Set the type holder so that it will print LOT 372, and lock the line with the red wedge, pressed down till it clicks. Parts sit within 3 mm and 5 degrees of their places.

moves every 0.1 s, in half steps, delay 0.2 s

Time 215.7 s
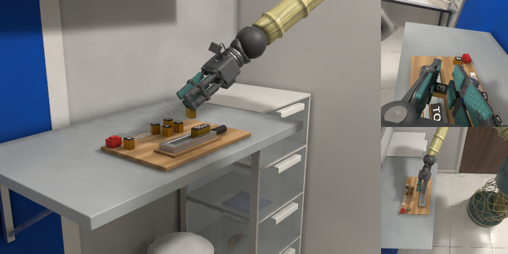C516 R500563537430557456447500585023e639465586

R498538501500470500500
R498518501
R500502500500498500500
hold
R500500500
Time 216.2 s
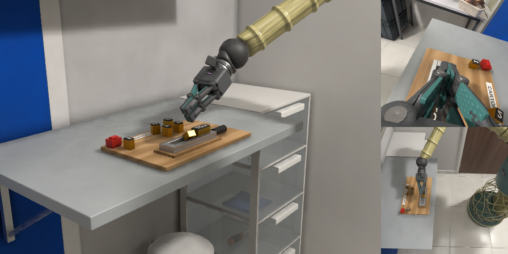C516 R500572537445557439426500567000e632475587

hold
R499500498500500500540
R500498500500500500540
R500498500500500500540
R500500500500500500540
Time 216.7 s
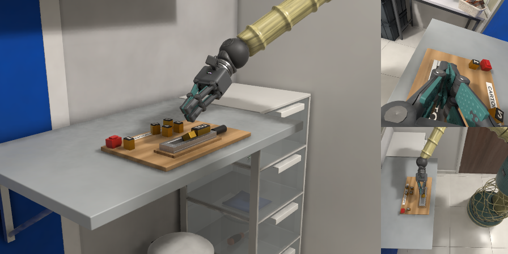C516 R500571537445557439426500567008e632475587

R499500498500500500521
hold
hold
hold
R500498500498506501500
R502496499499516502474
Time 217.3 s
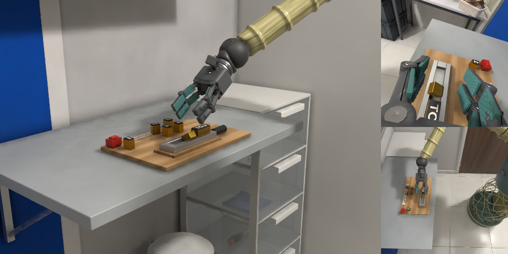C516 R500571537445557439426500567062e632475587

R502496499497528505500
R502494499495540505500
R502498499495548505500
R501498498497554505500
R501498498499556502500
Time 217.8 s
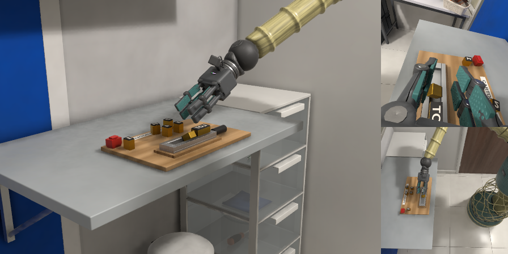C516 R500571537432553450441500581036e638477591

R501500496500558500500e505546517
R498500492501558498500
R498500492500556494500
R496500493500554485500e440468454
R492498494499552480500e430446438
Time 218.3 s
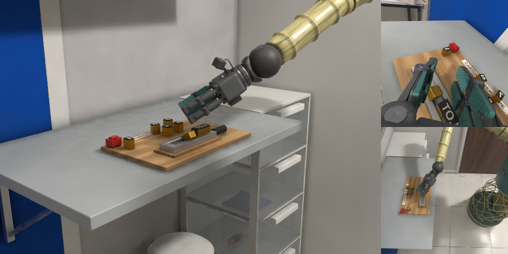C516 R500571537415552491490500599036e641487596

R490498492495550474500
R491502496492546469500
R490502501486542464500
R488502501481536460500
R488502501476530457500e459500463
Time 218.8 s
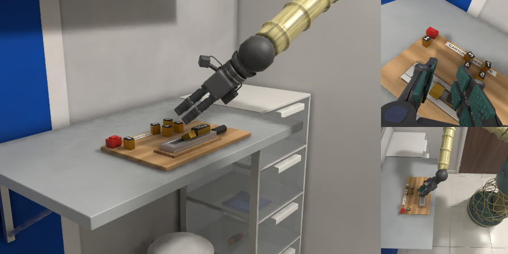C516 R499571536432569526536500593036e625476582

R488504503474524457500e465524478
R491508504470520456500e465542486
R491512504468514457500
R492516502469510461500
R494518502473506468500
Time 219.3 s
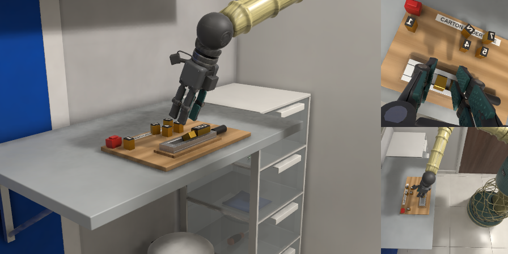C516 R497572537472594521560500580036e614478573

R497514503482504478500
R499508502488502487500
R500504500
R499502498499500498500
hold
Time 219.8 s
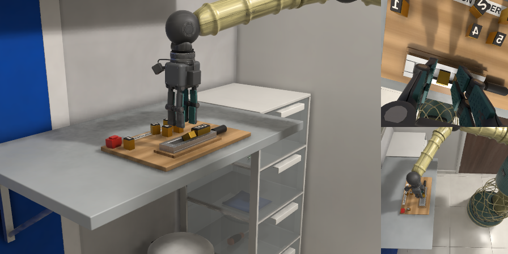C516 R495576538499600500565500576036e607491571

hold
R500506500
R500512500
R499514498
R499510498
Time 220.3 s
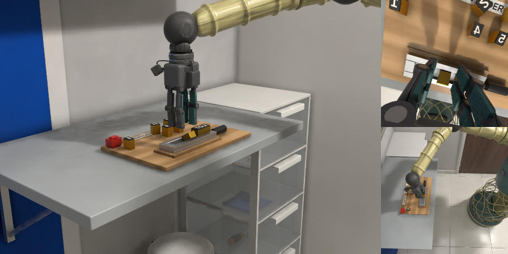C516 R495577538500600500565500576036e607491570

hold
hold
R500500500
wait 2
R499504498
R499510496
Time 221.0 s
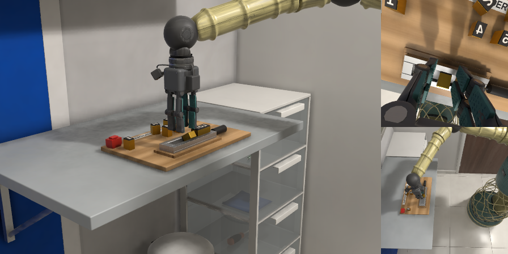C516 R495579538500600500565500576036e606493570

R497512497
R495510497
R495512497
R495514497
R495512497
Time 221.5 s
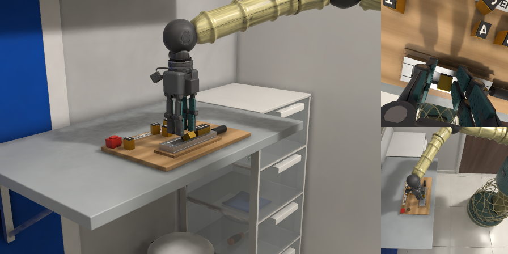C516 R494581537500600500565500576036e605494570

R498510499
hold
hold
R500500500500500500464
hold
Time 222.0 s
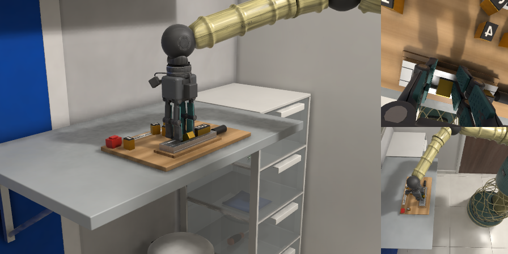C516 R493584537500600500565500576036e604496569

hold
hold
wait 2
R499496498
R499492498501500502500
R499484498506500507500
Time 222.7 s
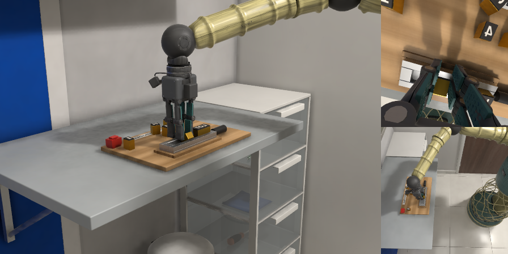C516 R493584537500600500565500576023e604496569

R499480498512500513500
R501480496521500523500
R502480493528500534500
R503482489534500541500
R503486487537500544500e512432482
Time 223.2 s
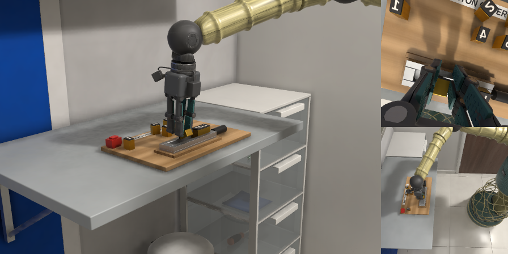C516 R493581536490599510565499576023e607489570

R503492487538500544500e501444473
R504496491538502544500e491456467
R506498490537502544500e483474465
R506500490536500542500
R504504493533500537500
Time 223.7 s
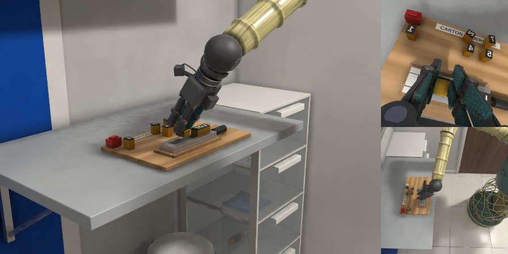C516 R494578534453578541565500576023e609472564

R502506493527500532500
R503506495521500523500
R503504497512500515500
R502502499506500507500
hold
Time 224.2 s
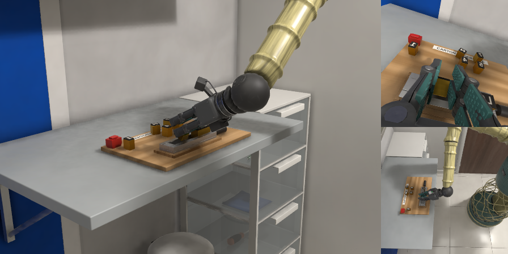C516 R495579532432546557565500576023e603474558

hold
hold
R501504498
R501510498
R502512499
R502510499500502500514
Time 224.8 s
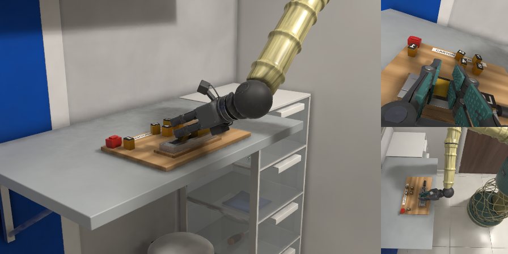C516 R495579531431542558565500576023e602475557

R500506500
R500502500500500500500
R500500500
hold
R498494501497500495500
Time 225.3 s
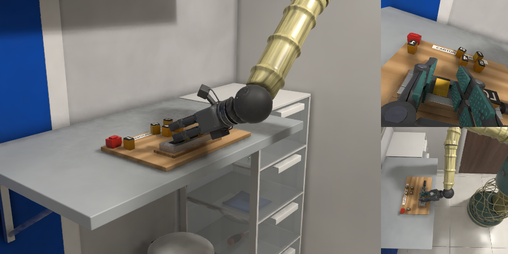C516 R496582531431542559565500576037e601477557

R497490503491500490500
R493484506482500480500
R492482508473500468500
R489480511467500461500
R484484510463500456500
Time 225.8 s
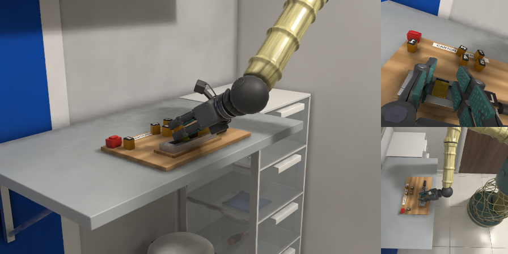C516 R495580532435552556565500576037e603474559

R485490512461500454500
R486496510459498455500
R488504509459498455500
R488508509461500454500
R489514507464500458500
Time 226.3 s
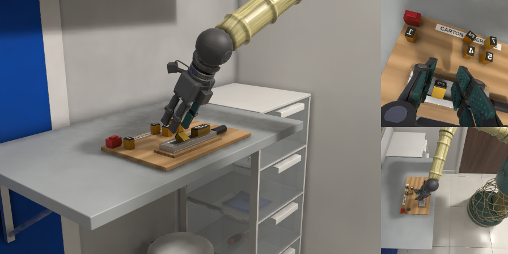C516 R491577535464588531565500576037e608474565

R493514504467500463500
R497512505476500471500
R499508502485500481500
hold
hold
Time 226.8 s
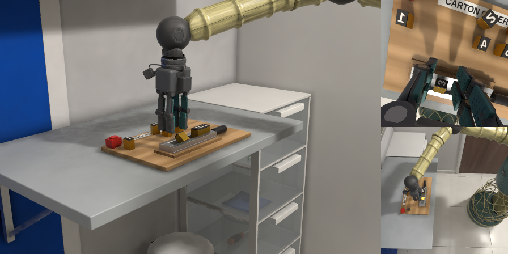C516 R489579537499600501565500576037e602492565

hold
R501500502500500500500
hold
hold
R500504500503500505500
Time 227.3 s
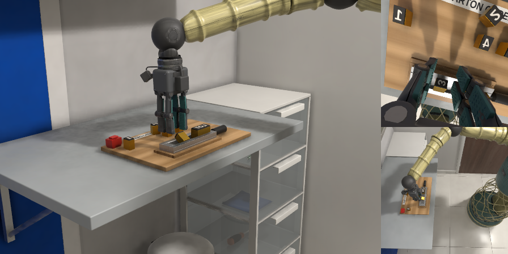C516 R489580537503600498565500576037e601494564

R498508501506500507500
R500510500505500505500
R500512500
R500510500
hold
